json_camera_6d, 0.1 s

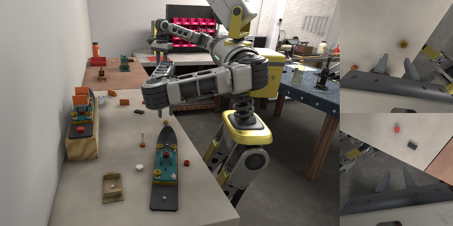R -48 -277 1302, -3 90 43, -82 -27 51, 34. L -20 4 1039, -3 91 42, 90 -16 41, 44. Base. Camera 514, 3 -91 -42
{"right": {"position": [-0.048, -0.277, 1.302], "rotation": [-0.577, 0.333, -0.746, -0.816, -0.268, 0.511], "gripper": 0.034}, "left": {"position": [-0.020, 0.004, 1.039], "rotation": [-0.439, -0.389, 0.810, 0.898, -0.158, 0.411], "gripper": 0.044}, "base": [0.000, 0.000, 0.000]}

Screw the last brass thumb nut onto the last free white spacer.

{"right": {"position": [-0.048, -0.277, 1.302], "rotation": [-0.577, 0.332, -0.747, -0.816, -0.268, 0.512], "gripper": 0.034}, "left": {"position": [-0.020, 0.014, 1.076], "rotation": [-0.591, -0.362, 0.721, 0.806, -0.229, 0.546], "gripper": 0.044}, "base": [0.000, 0.000, 0.000]}
